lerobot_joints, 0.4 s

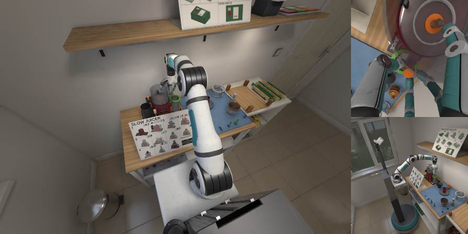R joints 6 49 61 1 72 17, 736 -67 233, -3 2 -100, 91 -40 -4, 30, tips 0 -23 146, 92 -30 143, 13 18 147, -14 19 147, -92 -30 144. Torso joints 777. Base. Head -20 52. Camera 14 161 857, 58 -21 -79, -34 -94 0
{"j1.pos": 6.2, "j2.pos": 48.8, "j3.pos": 61.1, "j4.pos": 1.1, "j5.pos": 71.8, "j6.pos": 17.3, "grip.pos": 19, "thumb_x.pos": 0.0, "thumb_y.pos": -22.6, "thumb_z.pos": 146.0, "index_x.pos": 92.2, "index_y.pos": -29.5, "index_z.pos": 143.3, "middle_x.pos": 13.4, "middle_y.pos": 18.1, "middle_z.pos": 146.7, "ring_x.pos": -13.8, "ring_y.pos": 19.5, "ring_z.pos": 146.6, "little_x.pos": -92.0, "little_y.pos": -29.7, "little_z.pos": 143.5, "t1.pos": 777.2, "forward.pos": 0.0, "left.pos": 0.0, "turn_left.pos": 0.0, "pan.pos": -20.0, "tilt.pos": 52.0}

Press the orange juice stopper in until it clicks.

{"j1.pos": 6.4, "j2.pos": 47.3, "j3.pos": 60.2, "j4.pos": 1.5, "j5.pos": 74.1, "j6.pos": 17.5, "grip.pos": 20, "thumb_x.pos": 0.0, "thumb_y.pos": -23.8, "thumb_z.pos": 147.0, "index_x.pos": 110.7, "index_y.pos": -35.5, "index_z.pos": 131.5, "middle_x.pos": 14.0, "middle_y.pos": 18.8, "middle_z.pos": 146.8, "ring_x.pos": -14.1, "ring_y.pos": 19.1, "ring_z.pos": 146.6, "little_x.pos": -110.5, "little_y.pos": -35.4, "little_z.pos": 131.7, "t1.pos": 777.2, "forward.pos": -0.1, "left.pos": -0.1, "turn_left.pos": 0.0, "pan.pos": -19.9, "tilt.pos": 52.0}
